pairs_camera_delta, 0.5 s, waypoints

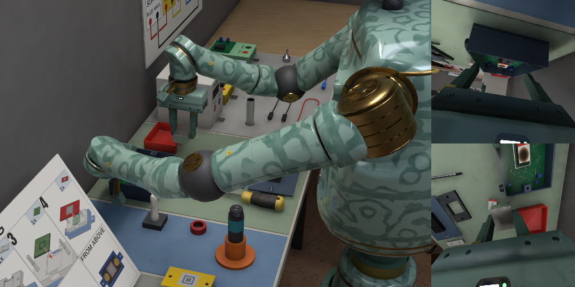R -80 -30 1584, -2 85 53, -96 -17 23, 38. L -185 59 1516, 21 15 97, -96 -17 24, 97. Base. Camera 900, 1 -85 -52

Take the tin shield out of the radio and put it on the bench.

R: position x=+62 y=+19 z=+75 rotation rx=-0.4 ry=+1.5 rz=-0.4 grip=-38 | L: position x=+1 y=+11 z=+5 rotation rx=-1.3 ry=+0.1 rz=-0.3 grip=-1 | base forward=+0 left=+0 turn_left=+0.0
